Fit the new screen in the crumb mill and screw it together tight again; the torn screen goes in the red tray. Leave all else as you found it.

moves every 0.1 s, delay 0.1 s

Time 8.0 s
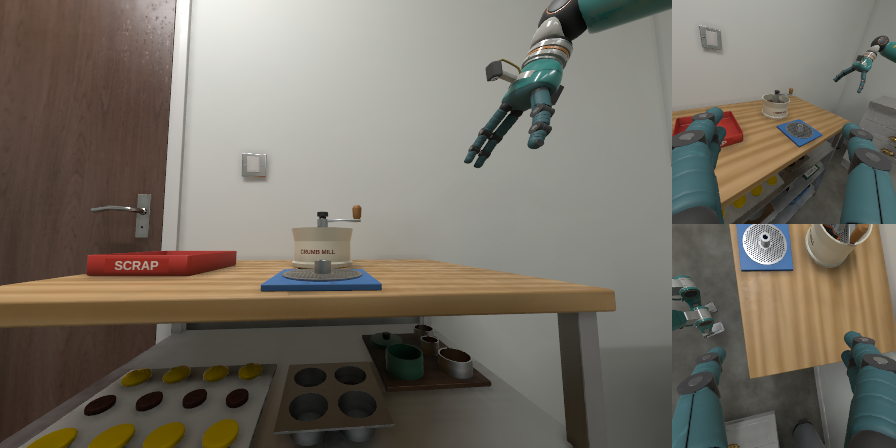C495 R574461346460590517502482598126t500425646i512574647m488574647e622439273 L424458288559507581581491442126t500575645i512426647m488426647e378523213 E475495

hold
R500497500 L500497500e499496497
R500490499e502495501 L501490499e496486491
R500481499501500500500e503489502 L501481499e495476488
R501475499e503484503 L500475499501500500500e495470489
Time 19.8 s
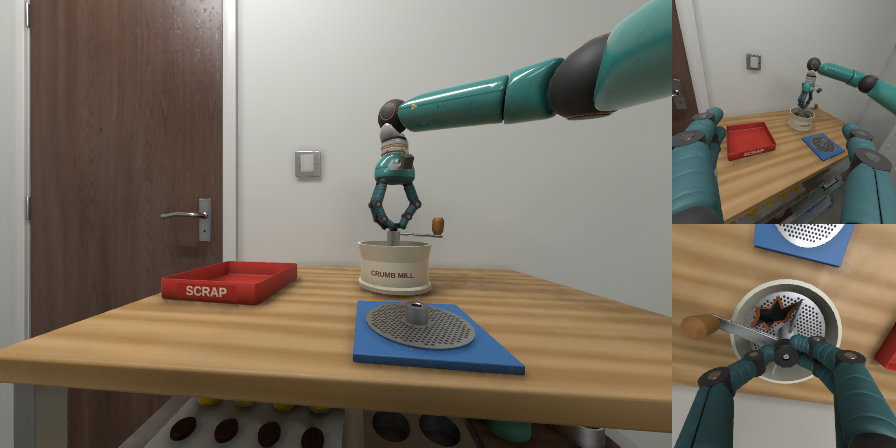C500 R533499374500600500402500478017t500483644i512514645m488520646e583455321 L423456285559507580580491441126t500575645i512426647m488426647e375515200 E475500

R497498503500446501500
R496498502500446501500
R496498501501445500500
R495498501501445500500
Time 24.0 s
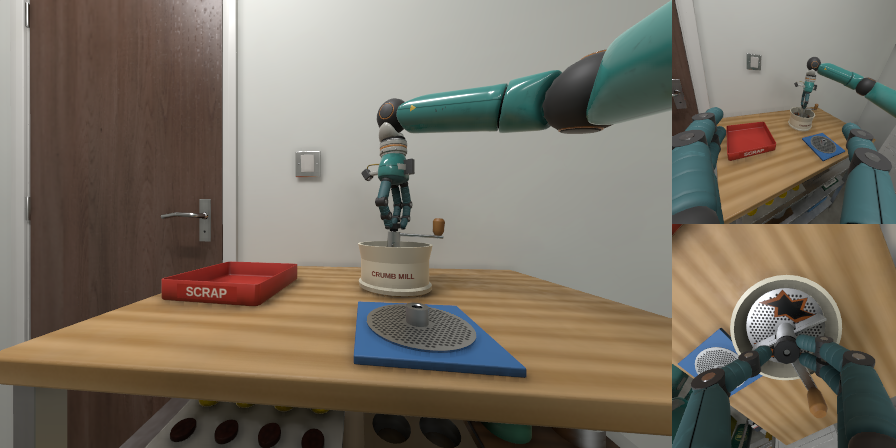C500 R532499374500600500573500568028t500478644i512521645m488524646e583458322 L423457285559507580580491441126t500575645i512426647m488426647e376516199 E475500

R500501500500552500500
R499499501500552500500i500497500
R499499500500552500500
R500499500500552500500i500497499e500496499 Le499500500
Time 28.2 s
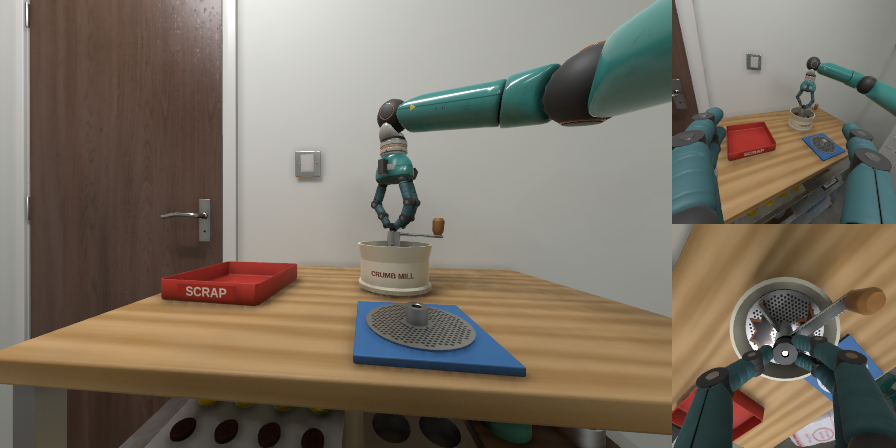C500 R533499375500600500571500429019t500481644i512516646m488519646e582456322 L423457285559507580580491441126t500575645i512426647m488426647e376516199 E475500

R498500497499446500500
R498500497499446500500
R499500496500446500500
R499500496500447500500e501498499
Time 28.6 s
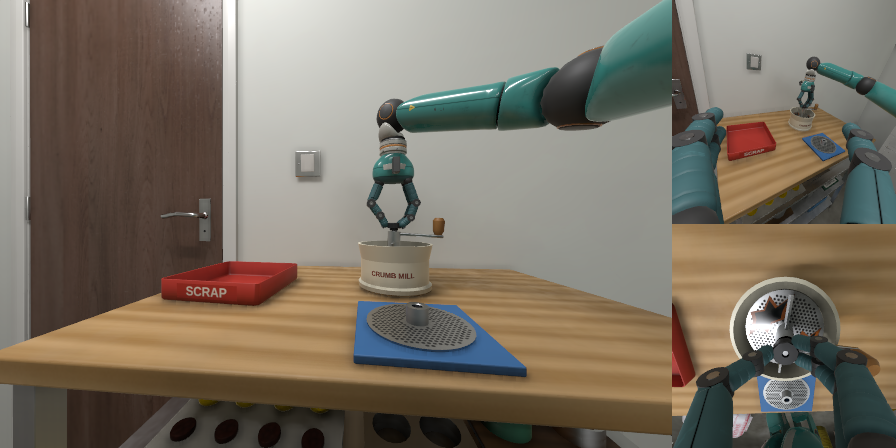C500 R532499375500600500600500500019t500481644i512516646m488519646e582458322 L423457285559507580580491441126t500575645i512426647m488426647e376516199 E475500

R500500496499447500500
R500499496499447500500
R501500497499446500500
R501500497500446500500
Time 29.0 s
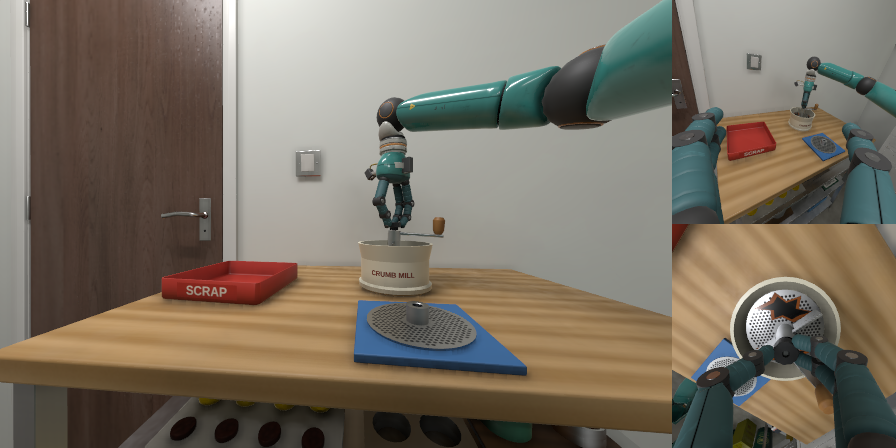C500 R532499374500600500571500571019t500482644i512517646m488519646e583457322 L423457285559507580580491441126t500575645i512426647m488426647e376515199 E475500

R502500497500447500500
R502500498500447499500
R502500498499447499500
R502500499499449500500
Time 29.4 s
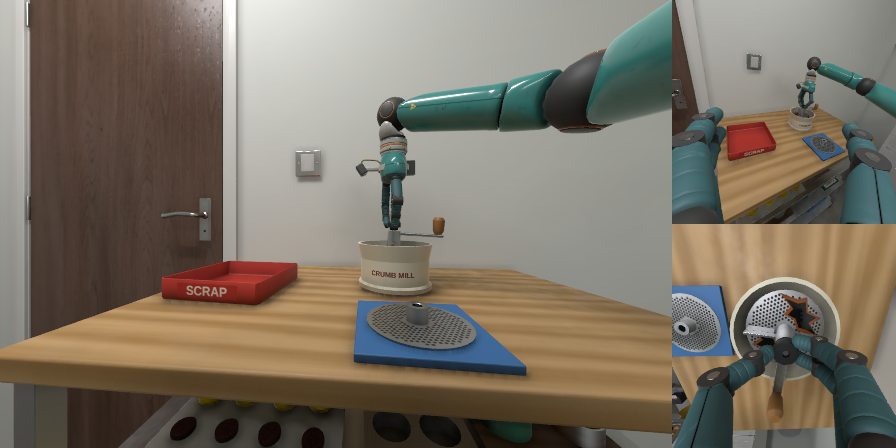C500 R532499374500600501499499600019t500482644i512517646m488519646e583459322 L423457285559507580580491441126t500575645i512426647m488426647e376515200 E475500

R502500499499458500500
R502500499500469500500t500520491i500484494m500481493e501498500
R502500499500483500500t500516493i500487495m500484495
R501500500500494500500t500519492i500485494m500482494
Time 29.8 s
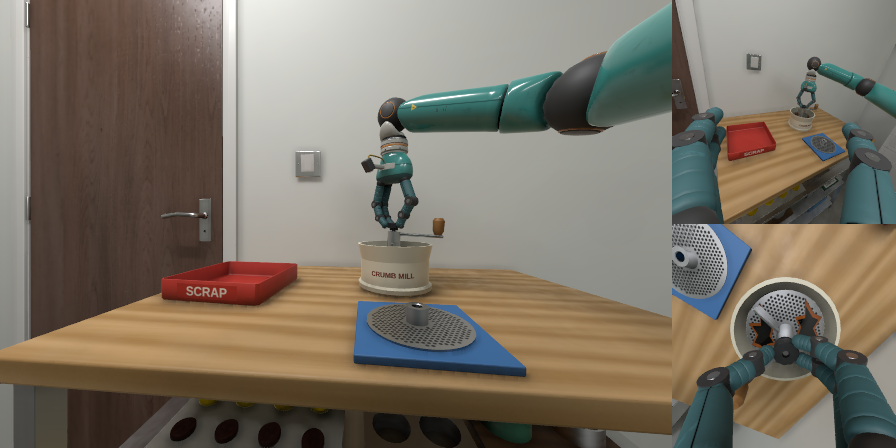C500 R533499374499600500446499584019t500482644i512517646m488519646e583459322 L423457285559507580580491441126t500575645i512426647m488426647e376515199 E475500

R501500500t500521490i500483493m500480492
Rt500523489i500482492m500479491
Rt500516493i500487495m500485495
Rt500505498i500496499m500495499
R501500500500501500500t500499500i500501500m500501500
R501500500500503500500t500498500i500502500m500502500
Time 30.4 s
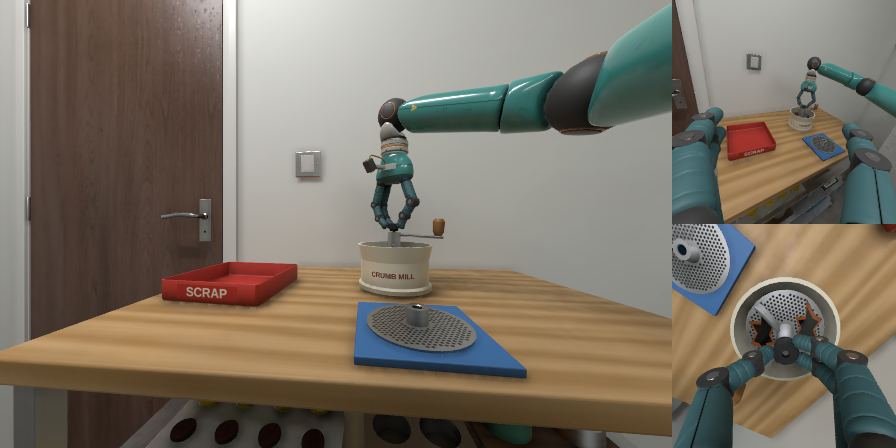C500 R533499374499600500445499583021t500481644i512518646m488520647e583459322 L423457285559507580580491441126t500575645i512426647m488426647e376516199 E475500

R501500499500506499500t500497500i500503500m500503500
R501500499500519499500t500497500i500503500m500503500
R500500500500533500500i500502500m500503500
R499500500500544501500
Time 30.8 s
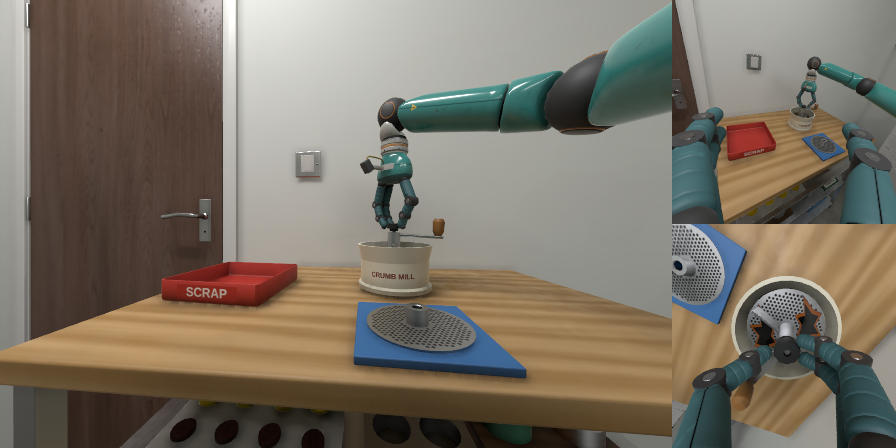C500 R533499374500600500463500593028t500477645i512522646m488524647e583459322 L423457285559507580580491441126t500575645i512426647m488426647e376516199 E475500

R499500500500550500500m500501500
R499500500500552500500i500501499
R499500500500553500500e499496499 Le499500500
R499500500500553500500i500500499
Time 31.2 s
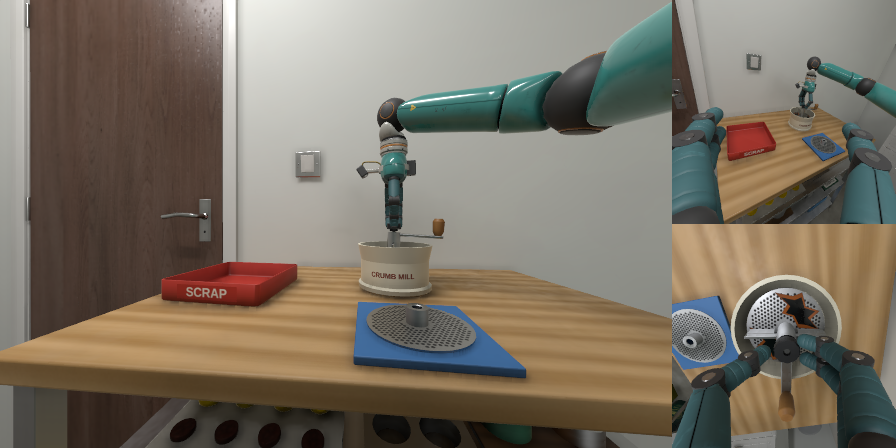C500 R533499374500600500534500594030t500477645i512523646m488525647e583459322 L423457285559507580580491441126t500575645i512426647m488426647e376516199 E475500

R499500501500552500500i500499500
R499500501500552500500
R500500501500553500500
R500500501501553500500
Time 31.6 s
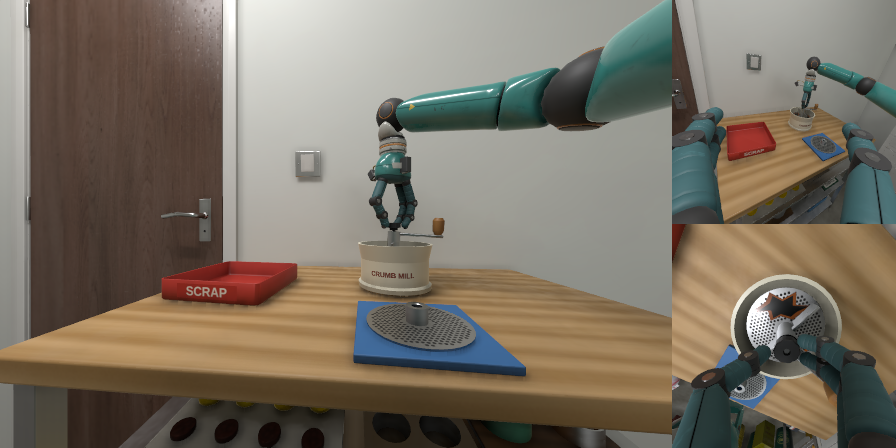C500 R532499374500600500590500543030t500477645i512523646m488525647e582458322 L423457285559507580580491441126t500575645i512426647m488426647e375515199 E475500

R500500501501552500500e500496499
R500500500500552500500
R500499501500553500500t500499500i500502500
R500500501500553500500i500502501
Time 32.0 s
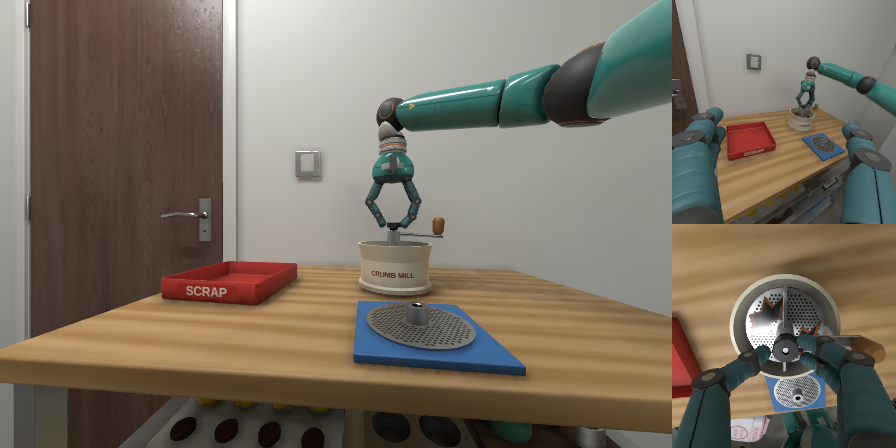C500 R532498374500600500594500467030t500477645i512522646m488525647e582457322 L423457285559507580580491441126t500575645i512426647m488426647e375515199 E475500

R500500501500553500500t500498501
R501500500500553500500
R501500500500552500500i500501500
R501500500500552500500t500499500e500495499
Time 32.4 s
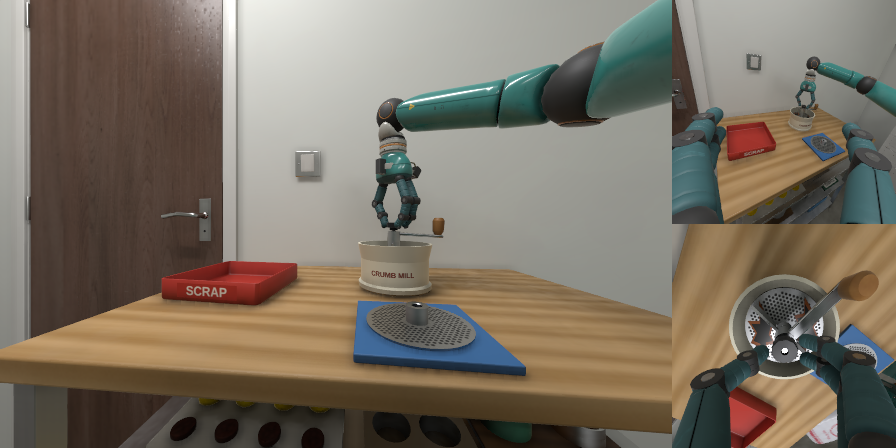C500 R533498375500600500543500410033t500475645i512524647m488525647e582457322 L423457285559507580580491441126t500575645i512426647m488426647e375515199 E475500

R501500500500553500500
R501500500500553500500
R501501500500553500500
R501500500500553500500
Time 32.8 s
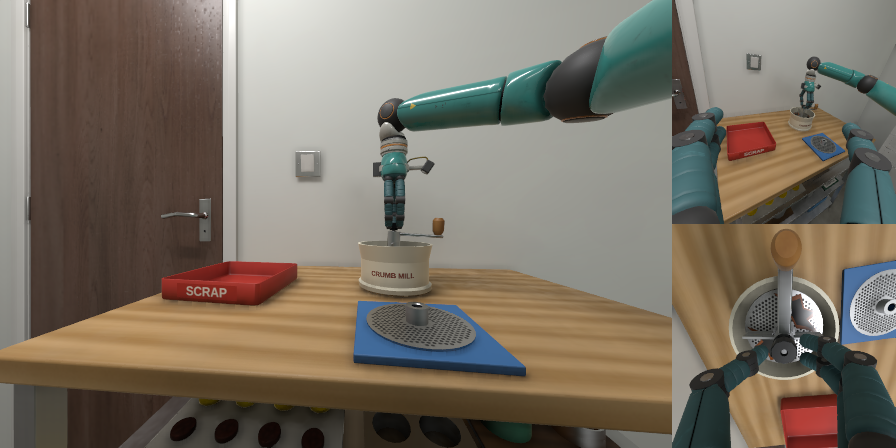C500 R533499375500600500468500405034t500474645i512525646m488525647e583455321 L423457285559507580580491441126t500575645i512426647m488426647e375515199 E475500

R500500499500553500500
R500500499500552500500
R501500499500550500500
R501500500500542500500e500495499
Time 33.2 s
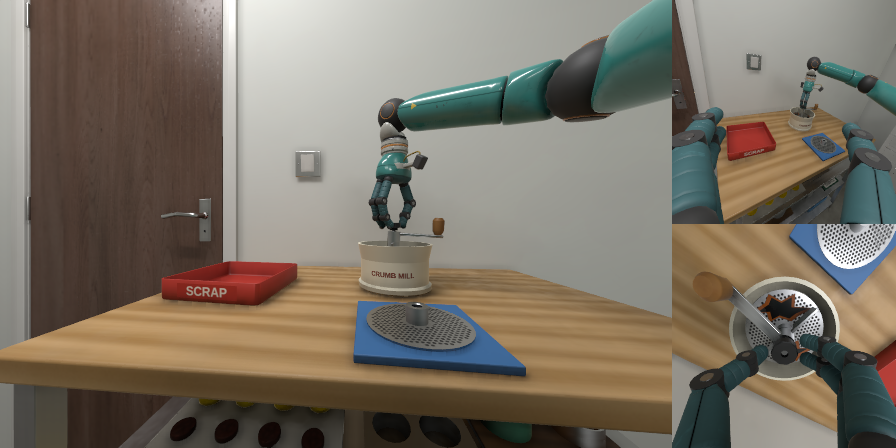C500 R533499374500600500410500455034t500474645i512525646m488525647e583455321 L423457285559507580580491441126t500575645i512426647m488426647e375515199 E475500

R500500500500531500500
R500499500500518500500
R500500499500508500500
R500500500
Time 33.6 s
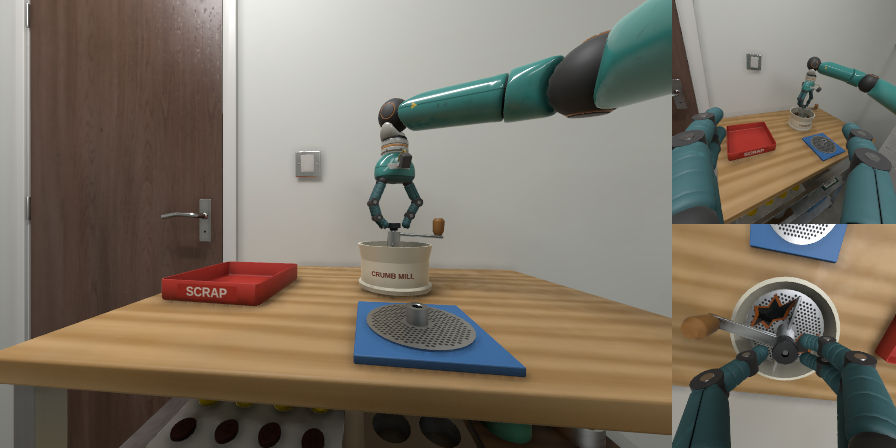C500 R533499374500600500400500493034t500474645i512525646m488525647e583454321 L423457285559507580580491441126t500575645i512426647m488426647e376515199 E475500

hold
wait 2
R500500500500499500500t500508500i500492500m500494500
R500500500500498500500t500510500i500489500
R500501500500497500500t500505500i500495500m500494500
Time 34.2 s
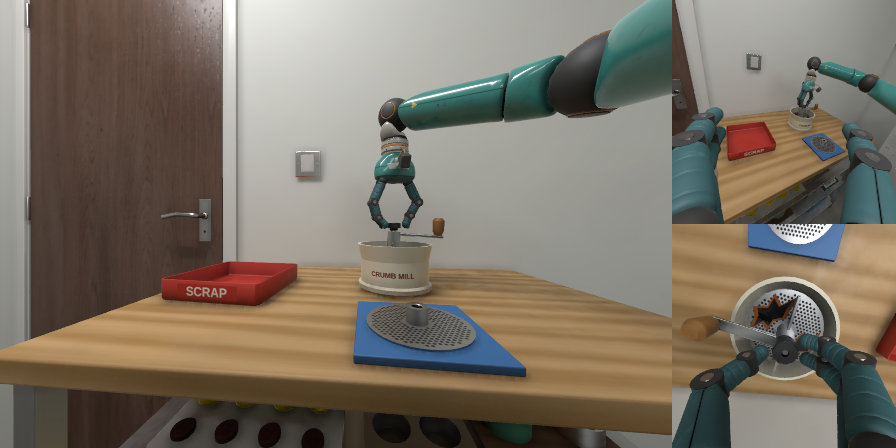C500 R533499374499600500400499494031t500475645i512524647m488524647e583454321 L423457285559507580580491441126t500575645i512426647m488426647e376515199 E475500

R500501500500494500500t500499500i500498500m500494500
R500501500500486499500t500510496i500493497m500492497
R500501500500476499500t500520492i500486495m500486495
R500500501500463500500t500521492i500486495
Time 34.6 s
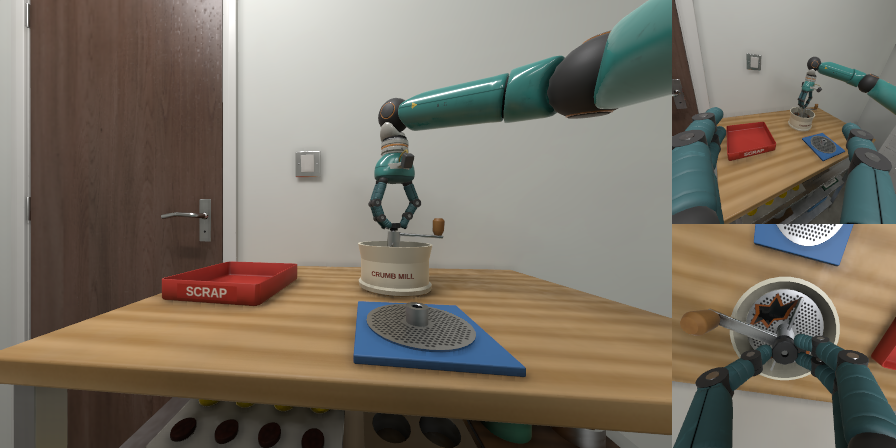C500 R533499374500600500402500483023t500479646i512518647m488519647e583454321 L423457285559507580580491441126t500575645i512426647m488426647e376515199 E475500

R500500501499452500500m500486495
R499500501500447500500
R498500500500446500500
R498500500500446500500t500520491i500486495m500485494
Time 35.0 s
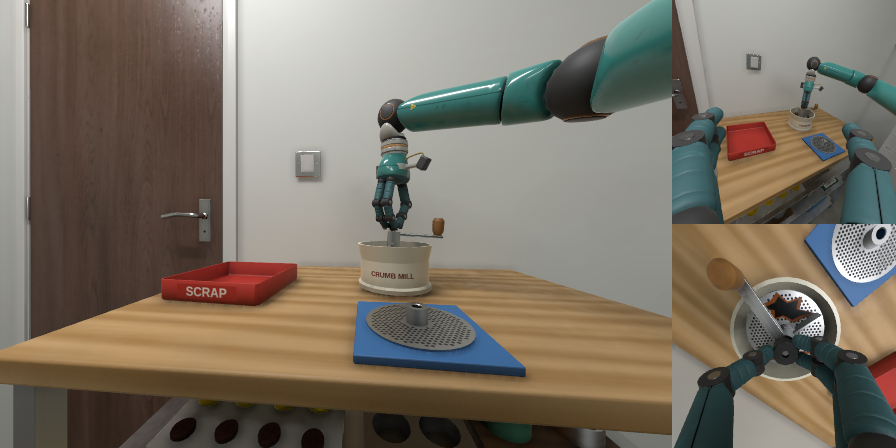C500 R533499375500600500432500427020t500481645i512517646m488519647e583455321 L423457285559507580580491441126t500575645i512426647m488426647e376515199 E475500

R498500500499446500500t500522490i500485494m500483493
R498500499500446500500t500525488i500483493m500481492e499498500
R497500499500446500500t500526487i500482493m500480492
R497499498500446500500
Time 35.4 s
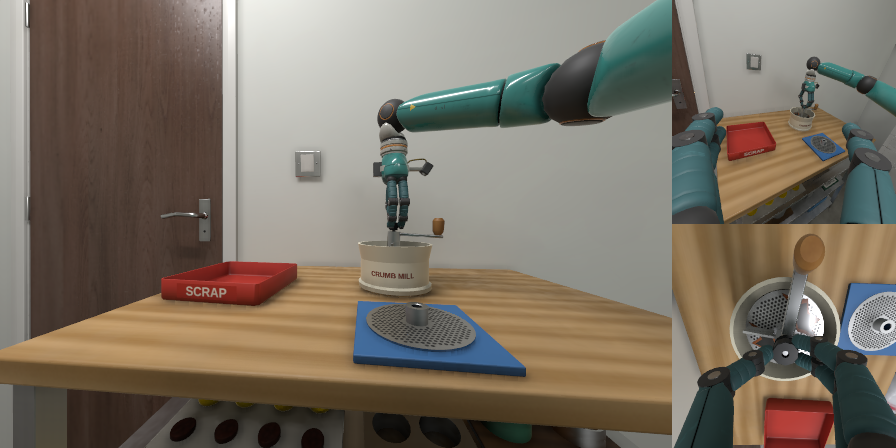C500 R533499375500600500505500400019t500481645i512517646m488519646e583456322 L423457285559507580580491441126t500575645i512426647m488426647e375515199 E475500

R497499498499445500500
R498499497499445500500
R498499497500445500500
R498499497500446500500
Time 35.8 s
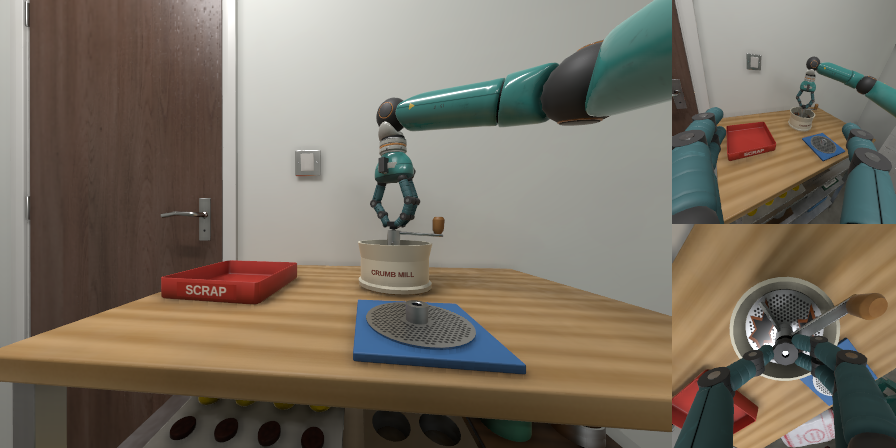C500 R533498375500600500575500434019t500481645i512517646m488519646e582456322 L423456285559507580580491441126t500575645i512426647m488426647e375515199 E475500

R498499497499446500500
R499498496499446500500
R499498496499446500500e502498498
R500498496500446500500
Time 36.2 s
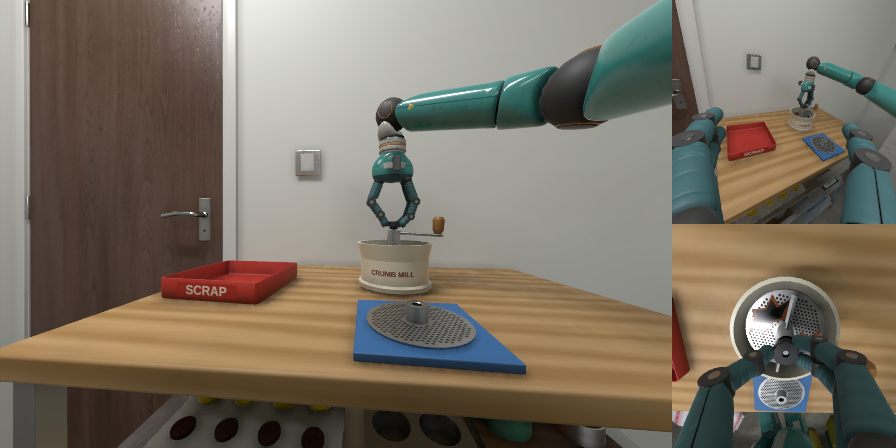C500 R532498375500600500600500508019t500482645i512517646m488519646e582457322 L423456285559507580580491441126t500575645i512426647m488426647e375515199 E475500

R500497496500446501500
R501497497499446500500
R501497497499446500500
R502497497500446500500
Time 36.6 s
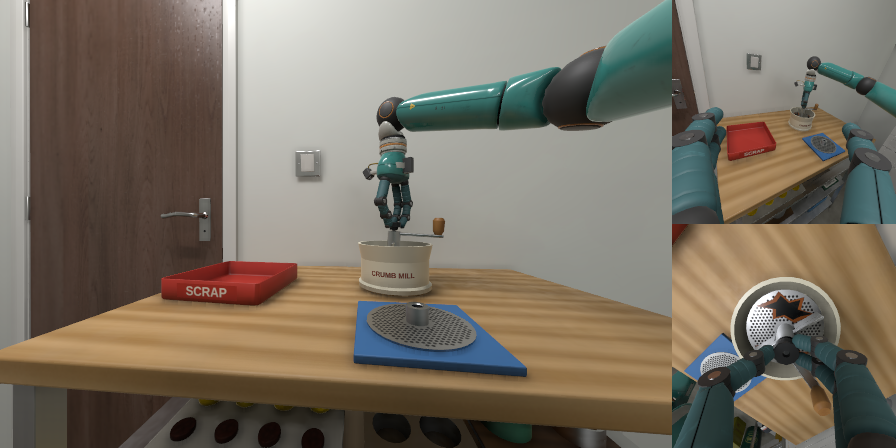C500 R532499374500600500564500577019t500482645i512517646m488519647e582458322 L423457285559507580580491441126t500575645i512426647m488426647e376515199 E475500

R502497498500446500500
R502497498499446500500
R502497499499448500500
R502497499500457500500e501498500
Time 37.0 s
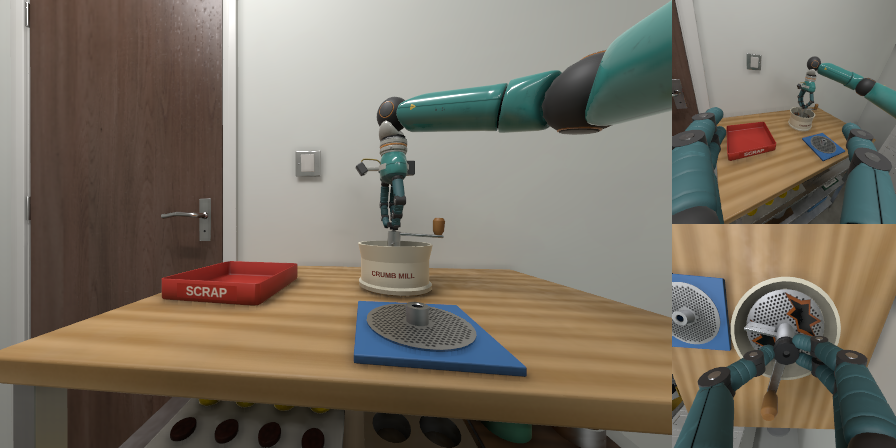C500 R533498374500600500490500599019t500482645i512517646m488520647e583459322 L423457285559507580580491441126t500575645i512426647m488426647e376515199 E475500

R501497499500470500500
R501497500500483500500
hold
hold
